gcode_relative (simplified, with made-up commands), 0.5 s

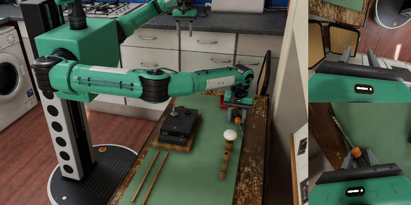R 732 42 774, 0 1 -100, -100 0 0, 44. L 418 368 1023, 1 0 -100, -100 -5 -1, 50. Base. Camera 785 -1013 1469, -32 80 -51, 94 35 -5

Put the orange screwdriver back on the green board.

T1 G91 G1 X-0.6 Y-0.5 Z-0.1
T2 G91 G1 X0.3 Y-0.4 Z-0.3
